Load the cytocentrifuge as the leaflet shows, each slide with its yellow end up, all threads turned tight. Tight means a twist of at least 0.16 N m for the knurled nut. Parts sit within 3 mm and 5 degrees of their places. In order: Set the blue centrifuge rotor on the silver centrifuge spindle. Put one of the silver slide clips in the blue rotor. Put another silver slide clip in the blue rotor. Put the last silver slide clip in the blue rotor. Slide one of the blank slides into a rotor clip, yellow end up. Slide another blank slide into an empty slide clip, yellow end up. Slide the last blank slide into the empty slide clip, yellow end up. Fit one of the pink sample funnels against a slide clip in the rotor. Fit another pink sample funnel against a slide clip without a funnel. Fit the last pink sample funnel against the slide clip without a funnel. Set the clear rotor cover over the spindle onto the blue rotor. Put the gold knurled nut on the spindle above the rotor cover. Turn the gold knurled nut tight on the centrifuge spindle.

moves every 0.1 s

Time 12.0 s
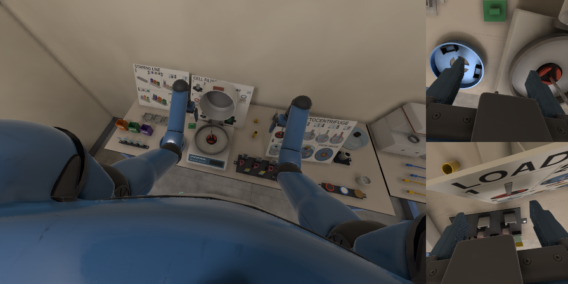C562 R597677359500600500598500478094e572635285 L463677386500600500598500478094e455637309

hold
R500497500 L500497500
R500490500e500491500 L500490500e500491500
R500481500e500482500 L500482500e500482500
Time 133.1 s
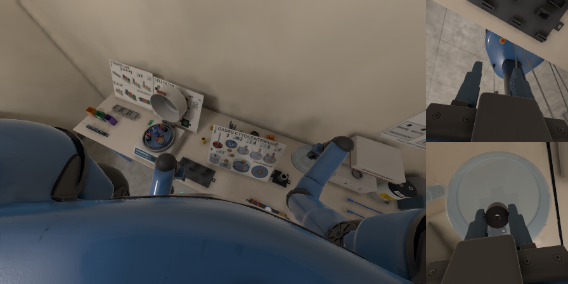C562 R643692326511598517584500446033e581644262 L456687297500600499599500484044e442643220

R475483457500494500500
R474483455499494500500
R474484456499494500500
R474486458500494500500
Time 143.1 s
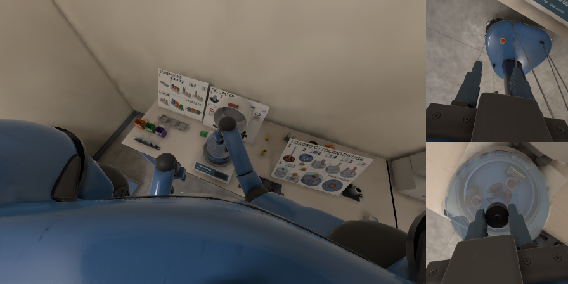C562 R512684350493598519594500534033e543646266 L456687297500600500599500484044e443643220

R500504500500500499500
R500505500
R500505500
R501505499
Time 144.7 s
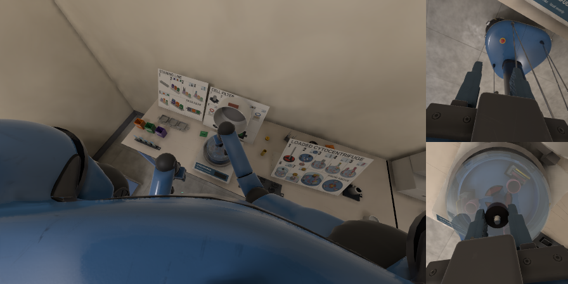C562 R512694350494598519594500534034e543647265 L456687297500600500599500484044e443643220

hold
R500501499499500500512
hold
hold
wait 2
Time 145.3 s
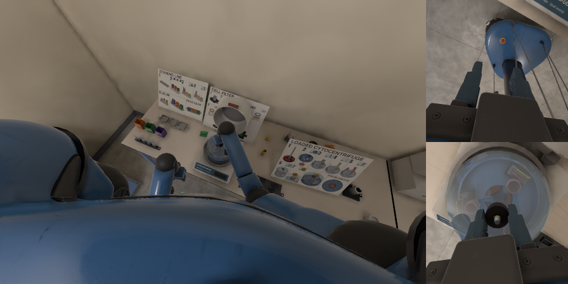C562 R512694350494598518594500533033e543647265 L456687297500600500599500484044e443643220

hold
hold
hold
R500498500
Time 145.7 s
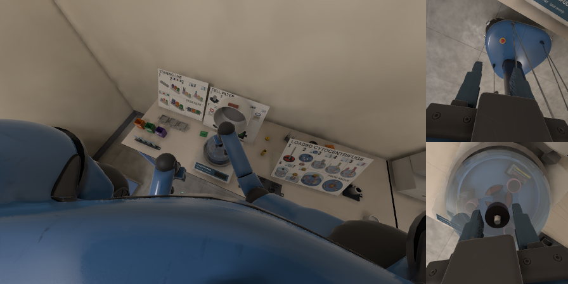C562 R512694350494598518594500534046e543647265 L456687297500600500599500484044e443643220

R500492500
R501485499
R505479493500501500500
R511479485499503500500
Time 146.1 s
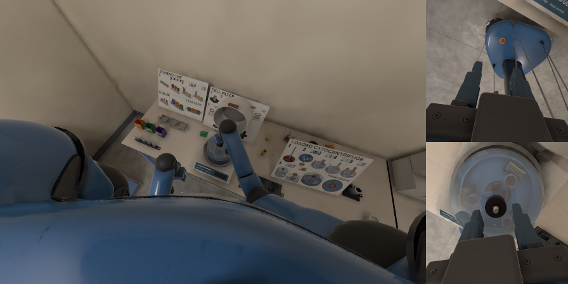C562 R514687348494598518595500532046e544647264 L456687297500600500599500484044e443643220

R521487471498507499500
R529495460497509499500
R532500454496510499500
R534502453496511499500
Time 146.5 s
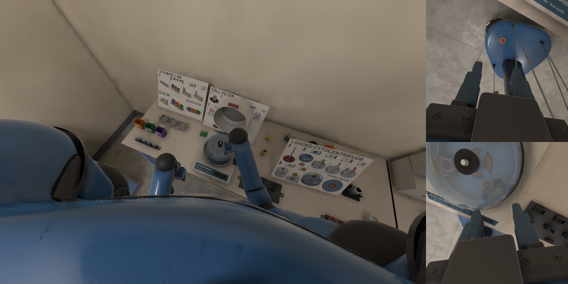C562 R526685330497599514598500519046e549651252 L456687297500600500599500484044e443643220

R534502453496511499500
R533502453496511499500
R533503453496511499500
R533503452496511500500
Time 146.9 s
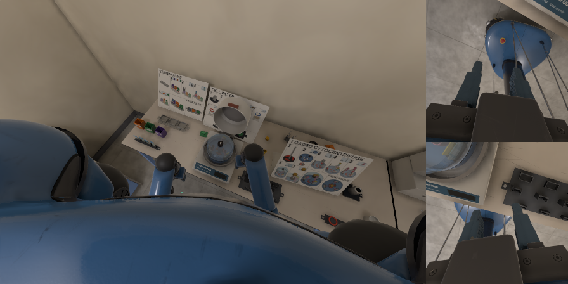C562 R540686309499600509600500502046e555652232 L456687297500600500599500484044e443643220

R533502452496511500500
R533502452496511499500
R533503453496511500500
R532503454496511500500
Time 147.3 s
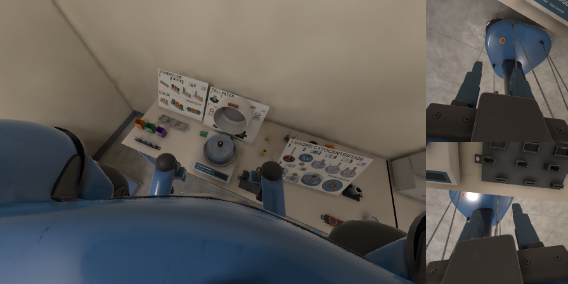C562 R555687288499600504599501485046e555649211 L456687297500600500599500484044e443643220

R529502457497510500500
R525501463497508500500
R518501474498506499500
R511501485498503499500
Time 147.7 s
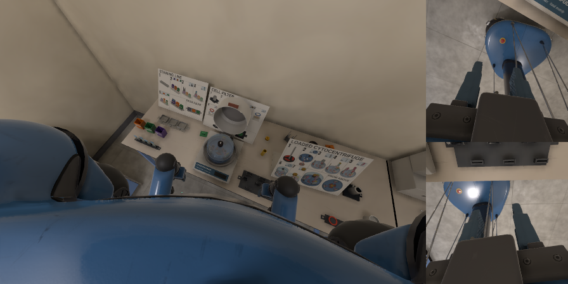C562 R564687274499600500597501474046e546644198 L456687297500600500599500484044e443643220

R505501493
hold
R501500501500501500500
hold
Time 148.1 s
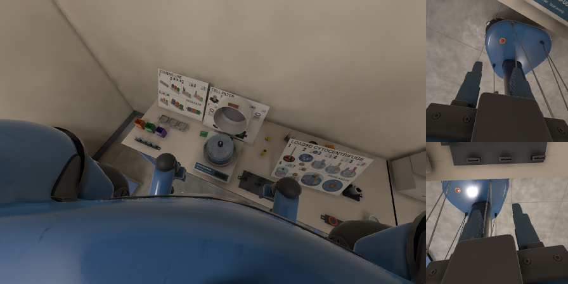C562 R565687273499600499596500474046e544643197 L456687297500600500599500484044e443643220

R500500500
B501500501
B504500510
B510499524
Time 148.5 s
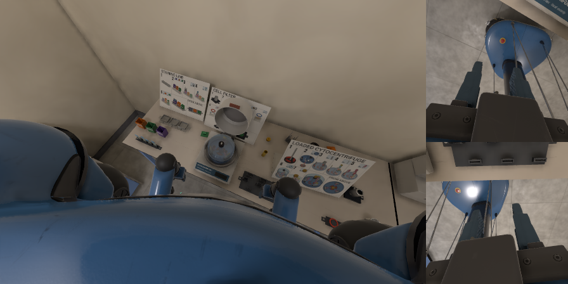C562 R565687273499600500596500474046e543643197 L456687297500600500599500484044e443643221

B517498539
B523498552
B527498561
B529498566
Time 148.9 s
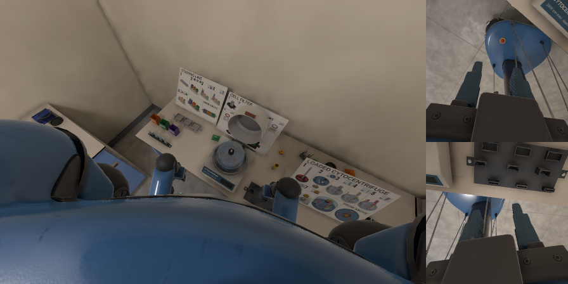C562 R565687273499600500596501474046e542643195 L456687297500600500599500484044e441643220

B529498567
B527498564
B523498556
B519499545
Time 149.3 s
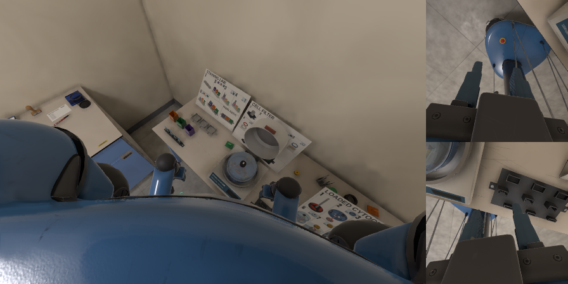C562 R565687272499600499596500474046e543643195 L456687297500600499599500484044e442643219

B513499531
B506499516
hold
hold
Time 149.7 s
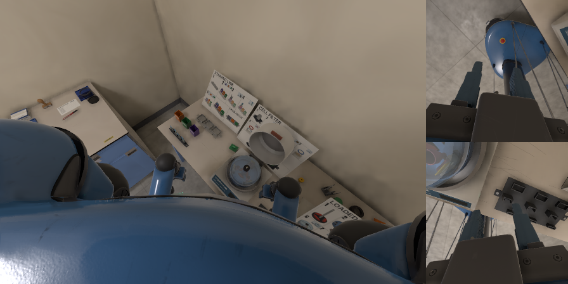C562 R565687273499600499596500474046e544643197 L456687297500600499599500484044e443643219

hold
hold
hold
R509502505500502500500
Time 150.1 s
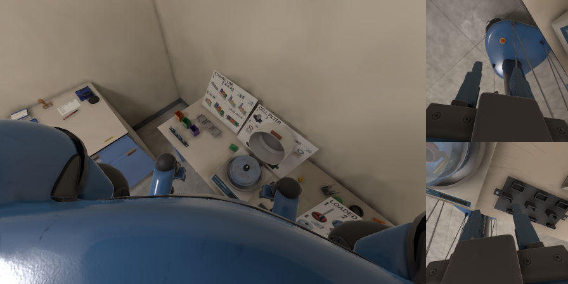C562 R565687273499600500596500473046e544643197 L456687297500600500599500484044e443643220

R521504509500505500503
R535507515500509500500
R547510520500513500506
R553511522500514500500
